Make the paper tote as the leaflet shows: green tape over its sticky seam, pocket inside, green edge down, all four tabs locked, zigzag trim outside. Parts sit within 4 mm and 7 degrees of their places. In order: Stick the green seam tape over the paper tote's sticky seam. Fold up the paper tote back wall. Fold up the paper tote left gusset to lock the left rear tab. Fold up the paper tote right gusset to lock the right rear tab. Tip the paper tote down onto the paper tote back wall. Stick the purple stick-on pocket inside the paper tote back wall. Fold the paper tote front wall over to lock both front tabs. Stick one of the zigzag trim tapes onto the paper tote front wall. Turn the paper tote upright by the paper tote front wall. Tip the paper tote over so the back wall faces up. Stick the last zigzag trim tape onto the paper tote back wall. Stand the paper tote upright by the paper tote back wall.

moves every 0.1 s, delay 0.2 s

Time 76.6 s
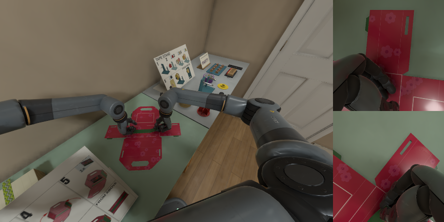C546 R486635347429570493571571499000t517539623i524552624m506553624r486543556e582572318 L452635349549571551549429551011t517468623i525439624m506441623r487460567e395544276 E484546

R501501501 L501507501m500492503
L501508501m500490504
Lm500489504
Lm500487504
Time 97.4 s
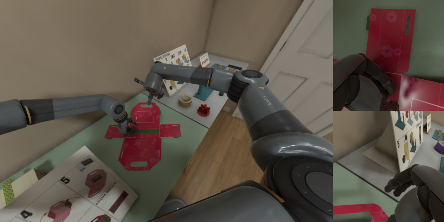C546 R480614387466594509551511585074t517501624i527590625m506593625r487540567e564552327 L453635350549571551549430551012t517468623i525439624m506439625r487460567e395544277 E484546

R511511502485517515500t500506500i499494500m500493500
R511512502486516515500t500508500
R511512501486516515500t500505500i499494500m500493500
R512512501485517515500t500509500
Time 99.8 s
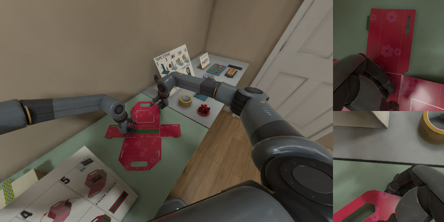C546 R481624384430571499562562548040t517519623i526575625m506575625r487540567e571565324 L453635349549571551549430551012t517468623i525439624m506439625r487460567e395544277 E484546

R498485489511487499500t501515497i499493499m500493498r500500497
R499488489511487499500t501509498i500496500m500495499r500500497
R499489488512487499500t499492502i500502501m500501501r500500503
R499490488512487499500t499489503i500503501m500501502r500500503
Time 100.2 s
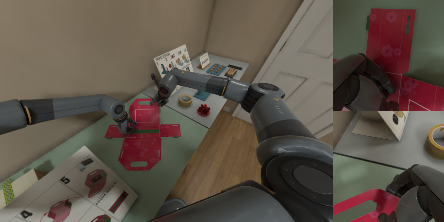C546 R480616378432573499552550570021t518532621i526569623m506571623r487540564e578560322 L453635349549571551549430551012t517468623i525439624m506439625r487460567e395544277 E484546

R499491488511487498500m500501501r500500503
R500491488511487498500t500501500
R500491486511486498500t500507499i500497500m500497499r500500499
R500492485511486498500t501512497i500495499m500495498r500500497
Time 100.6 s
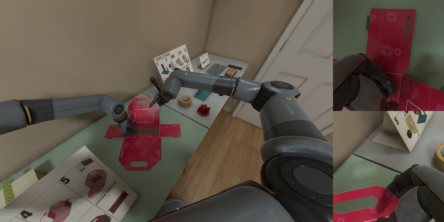C546 R480611372434575499537534586032t517523624i526571625m506572625r487540566e585557320 L452635349549571551549430551012t517468623i525439624m506439625r487460567e395544277 E484546

R500493486511487498500t501516496i499492498m500492497
R500495486511487498500t501510497m500495498r500500497
R500495485510487498500t501508498i500495499m500496499r500500497
R500496482509488498500t500501500i500499500m500499500r500500497
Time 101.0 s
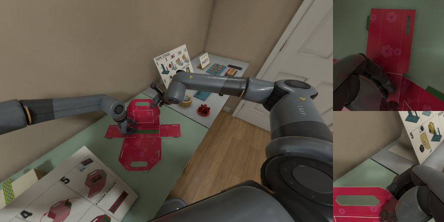C546 R481607365436577500519516597012t518537621i525566623m506567623r487540564e590554316 L452635349549571551549430551012t517468623i525439624m506439625r487460567e395544277 E484546

R499497478509488498500t500502500i500498500m500499500r500500497
R499499481507491499500t500502499r500500497
Rt500507498i499493499m500495499
R499501499500499500500m500494499r500501498 L498509500t501501501
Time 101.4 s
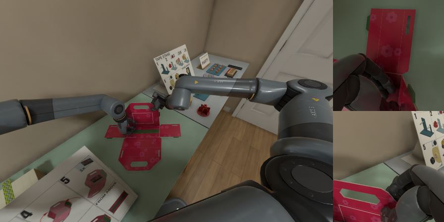C546 R481605356439579500501501600007t518541620i525564623m506565622r487540560e595552313 L452635349549571551549430551011t516467623i525439624m506439625r487460567e395544277 E484546

Ri499493499 Lt502502501
Rm500497500r500501498
Rt501504499r500501499 L498510500t503503501
Rt501506498i500494498m500495499r500501499
Rr500501499 Lt503504502
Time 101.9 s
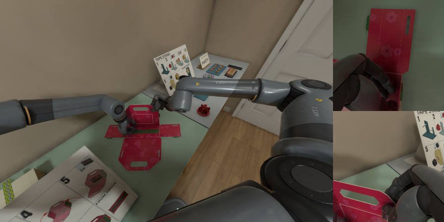C546 R481605355438579500499500600000t518545619i525560623m506560622r487542557e597551312 L453635350549571551549429551010t515466623i525439624m506439625r487460567e395544277 E484546

R498502502t501506498i499493498 Lt504504502
Rt501507498 Lt504505502
Rm500495498
Lt505506501
Rt501507497i499492498m500494498 Lm500481504
R498503499t501510496i499491498m500493498 Lt505506501
R499504495t501511495i499491497m500493497 Lt505506501
R499505494t501512495i499490497m500492497 Lt506507501
R498505497 Lt506507502
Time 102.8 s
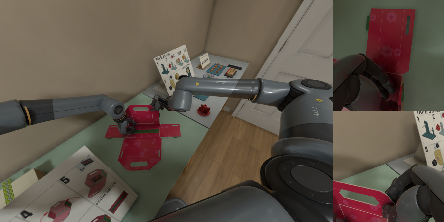C546 R481605355438579500499500600000t518546620i525559624m506559623r486543556e597551312 L452635349549571551549429551010t515466623i525439624m506440624r487460567e395544277 E484546

Lm500480504
Rt502512495 Lt507507502
L498509502t507508502
hold
Lm500479504
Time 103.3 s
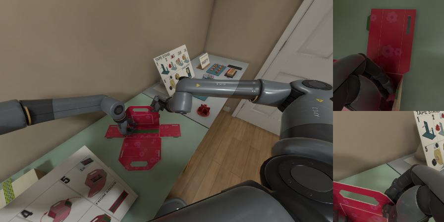C546 R481605354438579500499499600000t518546620i525559624m506559623r486543556e597551312 L452635349549571550550429551010t516466623i525439624m506440624r487460567e395544277 E484546

L498505501t507509502
L498498499m500479505
L497492497
R498504500 L495487496
L485483493501504499500t503510501i500497500m500490500
L470480487500511499500t500507501m500507498
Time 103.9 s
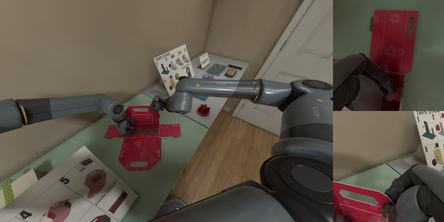C546 R481605353438579500499499600000t518546620i525559624m506559623r486543556e597551311 L452633347549571550549430551019t520469624i525439624m506428628r487460567e394543275 E484546

R499503499 L458481484499516499500t496502499i500495500m500511496
L452484486499518499500t495497499m500512497
L450490494499519501500t496499499i500495500m500503498
L449497504499519503500m500500499
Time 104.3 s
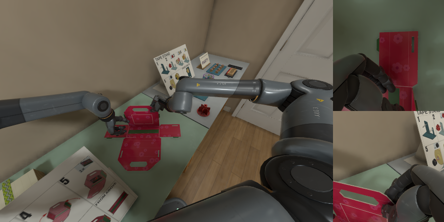C546 R481605353438579500499499600000t518546620i525559624m506559623r486543556e597551311 L441625342556571543556430544030t521478625i525436624m506427627r487460567e386539264 E484546

L449503512499519505500t499503499i500495500m500496499
R500504500 L451508518498519505500m500497500e504505509
L463508516499514504500e505505511
L484504508500506502500i500499500
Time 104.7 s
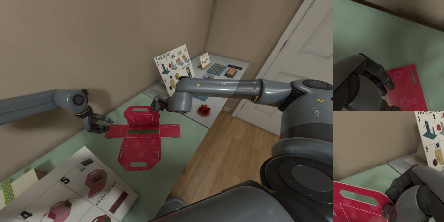C546 R481605353438579500499499600000t518546620i525559624m506559623r486543556e597551311 L419622342563574525569432527030t517477624i526430624m506430624r487460567e382540257 E484546

hold
L501500500500500501500
L500500500
Rt502513494
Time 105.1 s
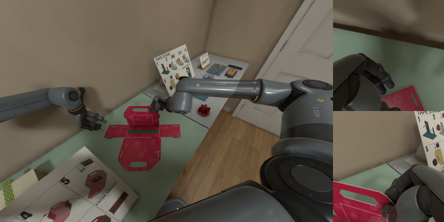C546 R481605353438579500499499600000t518546620i525559624m506559623r486543556e597551311 L409625345563576515574435518034t517478623i526428625m506428625r487460567e383542260 E484546

hold
R500503500
L500501501
L500501502
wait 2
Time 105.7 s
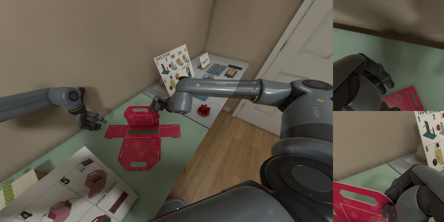C546 R481605353438579500499499600000t518546620i525559624m506559623r486543556e597551311 L409625345562577515574436519034t517478623i526428625m506428625r487460567e383541260 E484546

hold
R502503500499500501500
R505503500499500503500
R507503500499500505500 L501500500
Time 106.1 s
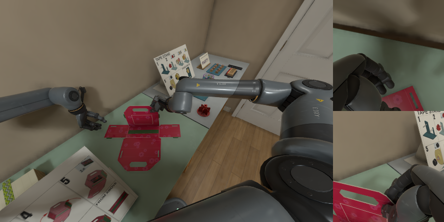C546 R481605353438579500499499600000t518546620i525559624m506559623r486543556e597551311 L409625346563577515574436519034t517478623i526428625m506428625r487460567e383542260 E484546

R509503500499500506500
R509503501499500506500
R509504500499501506500
R507504500499501504500
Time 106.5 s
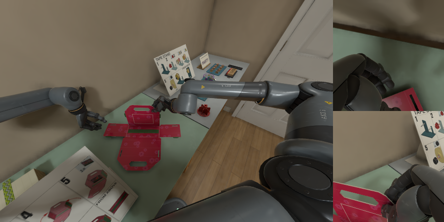C546 R484604353432573499498500600000t518546620i525559624m506559623r486543556e601551308 L409625346563576515574436519034t517478623i526428625m506428625r487460567e383542260 E484546

hold
hold
hold
L502506501500501500500
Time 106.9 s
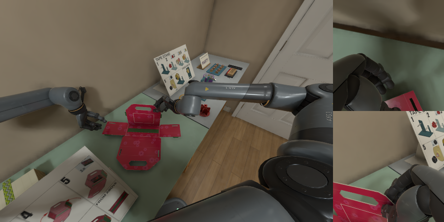C546 R486604353428570499499500600000t519546620i525559624m506559623r486543556e604551306 L409625346563577515574436519034t517478623i526428625m506428625r487460567e383542260 E484546

L504513501
L505516501500501500500
R501503501t501514494i499491497 L506514501
L511509502
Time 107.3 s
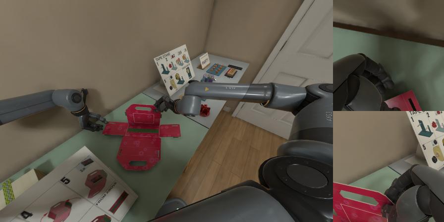C546 R486604353428570499499500600000t519546620i525559624m506559623r486543556e604551306 L411628346563576515574436518034t517478623i526428625m506428625r487460567e384543261 E484546

L516505502
L520502501
L519500501
L511500501
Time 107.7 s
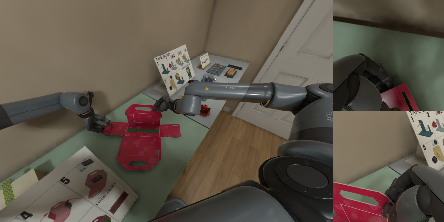C546 R486604353428570499499500600000t518546620i525559624m506559623r486543556e604550305 L416632346563576515574435517034t517478623i526428625m506428625r487460567e385545263 E484546

L504500501
hold
hold
hold
R498504500500500497500
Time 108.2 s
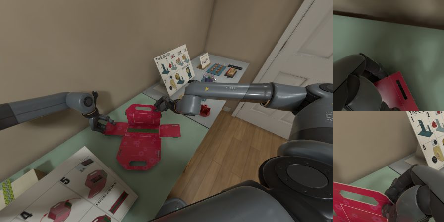C546 R486604353428570499499500600000t518546620i525559624m506559623r486543556e604550305 L420632347563576515574436517034t517478623i526428625m506428625r487460567e386545265 E484546

R495504500500500495500
R494504500499500494500
R494504500499500493500
R494504500500500493500
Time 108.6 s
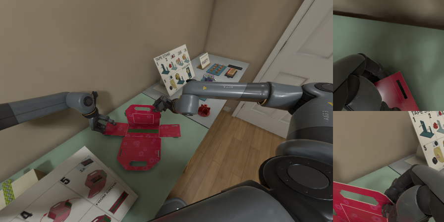C546 R484604353431573499499499600000t518546620i525559624m506559623r486543556e602551307 L420632347563576515574436517034t517478623i526428625m506428625r487460567e386545265 E484546

R494504500500500494500
hold
hold
hold
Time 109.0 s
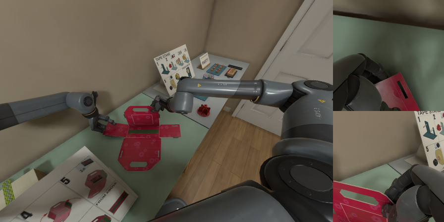C546 R482605353438578499498499600000t518546620i525559624m506559623r486543556e598551311 L420632347563576515574436517034t517478623i526428625m506428625r487460567e386545265 E484546

L506485500500500501500
L512471500
L518466500500500502500
L522470500499500503500
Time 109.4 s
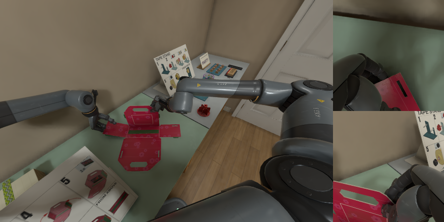C546 R482605353438578499498499600000t518546620i525559624m506559623r486543556e598551311 L422627347562577515575436517034t517478623i526428625m506427625r487460567e386544265 E484546

L526474501499500505500
L529477502499501506500e514484514
L530482502499500505500e515487515
L528488501499500504500e514491514
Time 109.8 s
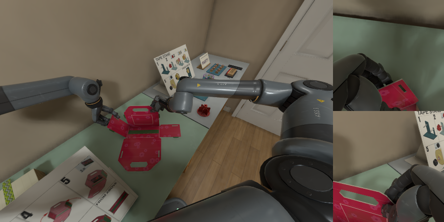C546 R482605353438578499498499600000t518546620i525559624m506559623r486543556e598551311 L432615347558580514578441518034t517478623i526428625m506427625r487460567e388537266 E484546

R500503500 L521493500e511494511
L513496501499500501500
L510498501
L510499501500500501500
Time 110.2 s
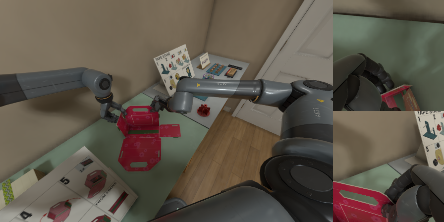C546 R481605353438578499498499600000t518546620i525559624m506559623r486543556e598551311 L442610347554583513581445518034t517478623i526428625m506427625r487460567e394532272 E484546

L507499500
hold
Rt501514493i499492497
Lm500503499
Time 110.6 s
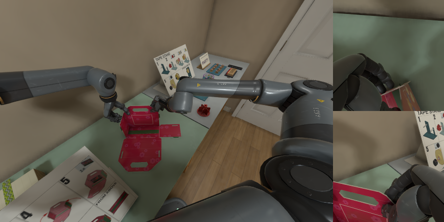C546 R482605353438578499498499600000t518546620i525559624m506559623r486543556e598551311 L445609347552584513582446518035t517478623i526428625m506426625r487460567e396531274 E484546

hold
L501501501
L502500501m500503499
L503500501m500504499
L503500501
hold
Lm500505499
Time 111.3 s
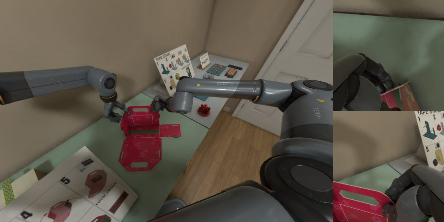C546 R482605353438578500498499600000t518546620i525559624m506559623r486543556e598551311 L446609347552584513582446519035t517478623i526428625m506425625r487460567e396531274 E484546

Lm500506499
hold
L502498501m500507499
L498487501
L494477502501502499500m500504499
L495480502505510501500m500501500
L498489503509519502500t500501500
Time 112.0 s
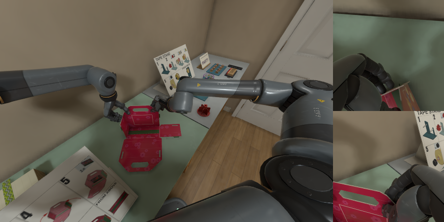C546 R482605353438578499498499600000t518546620i525559624m506559623r486543556e598551311 L445607347552584513582446518034t517478623i526428625m506428625r487460567e396530273 E484546

L499494503512523502500t500500501i500501500
L500497503513525503500t500499500
L501497503513526503500t500496500i500501500m500502500r500500499
L501496503513525502500t500499500i500499500m500501500r500499500
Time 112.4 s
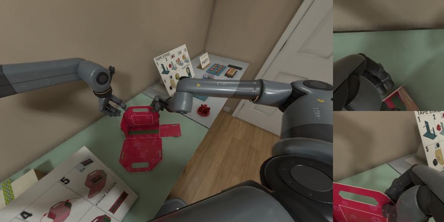C546 R482605353438578499498499600000t518546620i525559624m506559623r486543556e598551311 L444601348553584510585447491034t517479623i526428625m506429625r487460567e392528268 E484546

L501496504513525502500i500501500m500499500r500499500
L501496504514525503500i500499500m500499500r500500501e491500486
L501495504514525503500t499500500i500501500
L502495504513525502500i500501500
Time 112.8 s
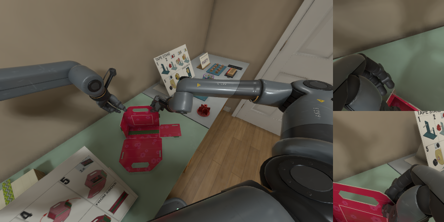C546 R482605353438578499498499600000t518546620i525559624m506559623r486543556e598551311 L444599349553585506575457449031t517477624i526428625m506430625r487459567e388529262 E484546

L502496504513525502500
L501497504513525503500t500499500i500501500m500501500r500500499
L502497503513525503500t501496500i500501500m500502500
L503499503513525502500t500498500i500502500
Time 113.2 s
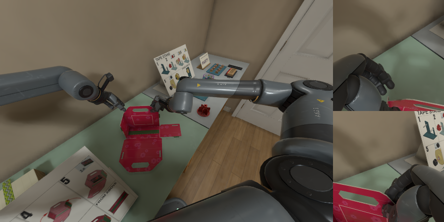C546 R482605353438578499498499600000t518546620i525559624m506559623r486543556e598551311 L445597351551586504550474417031t516477624i526429624m506429625r487460567e384531257 E484546

L503500503512524502500t501496500m500502500
L504503503511521502500t501492498i500504499m500504498r500500498
L507511503507513501500t500498500i500503500m500503500r500500501
L511518502t500497499m500502500r500500499
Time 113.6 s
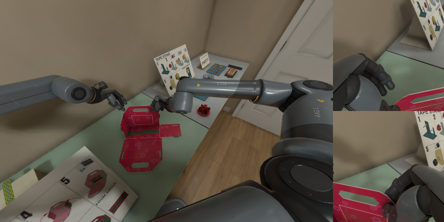C546 R482605353438578499498499600000t518546620i525559624m506559623r486543556e598551311 L446596352548588502516494401026t517474624i526431624m506431625r487460566e380537253 E484546

L512520501t499502501i500500501m500500501r500500501
L510518501t500498500i500504500m500504500e505501510
L505512501t500498501i500505500
Rt502514493 Lt500497500i500505500m500505500
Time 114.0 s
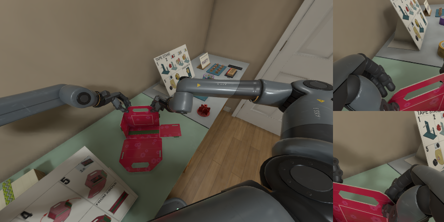C546 R482605353438578499498499600000t518546620i525559624m506559623r486543556e598551311 L450603353547588502504500400020t517470623i525434625m506434624r487460566e381542255 E484546

L500501500t500497499i500502499m500501499
Lt501490497i500505498m500504498r500500498
Lt499500500i500501500m500501500r500500501
Lt500495499i500503500m500503500r500500499
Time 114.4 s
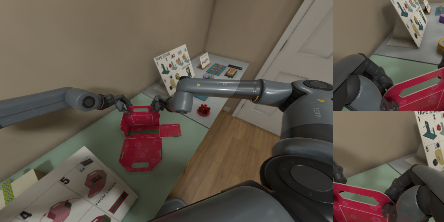C546 R482605353438578499498499600000t518546620i525559624m506559623r486543556e598551311 L452605353548588502505500400012t517467623i525439624m506439624r487460567e382541257 E484546

Lt501490497i500505499m500505499r500500497
Lt502488496i499507498m500506498r500500497
Lt501489496m500505498r500500497
Lt501490496i500505498m500504498r500500497
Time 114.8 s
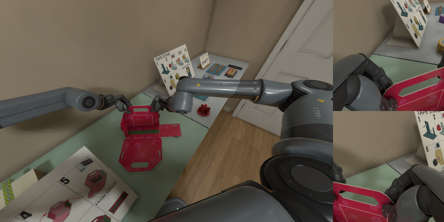C546 R482605353438578499498499600000t518546620i525559624m506559623r486543556e598551311 L452605353548588502505500400002t517461622i524443623m506442623r487460565e382541257 E484546

Lt501489496i500506498m500505498
R500503500499500499500 Lr500500497
Lm500505498
Lt502488496i499506498m500506498r500499497
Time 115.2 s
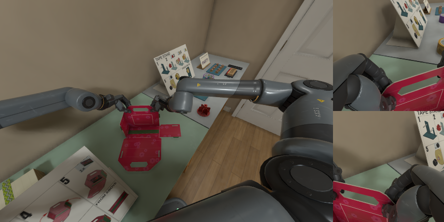C546 R482605353438578500498499600000t518546620i525559624m506559623r486543556e598551311 L452605353548588502505500400000t517459621i524445623m506444623r487460561e382541257 E484546

hold
Li499507498
Rt502511495i500494498m500494497 Lm500507497r500499499
Rt501504498i500498499m500498499
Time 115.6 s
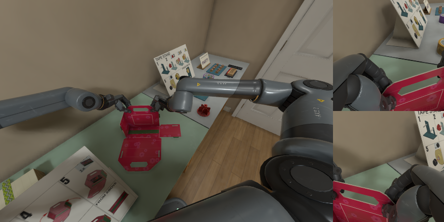C546 R482605353438579499498500600000t518546620i525559624m506559623r486543556e598551311 L452605353548588502505500400000t517459621i524445623m506445623r487459558e382541257 E484546

Rt500499500i500501500m500501500 Lt502487495i499508497r500499499
Rt500499500i500501500m500501500
R500502500t499498500i500502500m500502500
hold
R501498500t500497500i500502500m500502500
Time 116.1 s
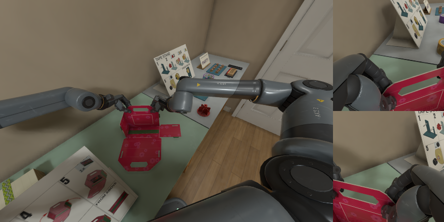C546 R482605353439579499498500600000t518545620i525561624m506561624r486543556e598551311 L452605353548588502505500400000t517459622i524446624m506445623r486458556e382541257 E484546

R507490500t500490502i500505500m500505500r500499504
R514482500t499489502i500502500r500498506
R520482499499501500500t499486503i500505500m500507501r500497507
R522486499498503500500t499491502i500502500m500503501r500499506
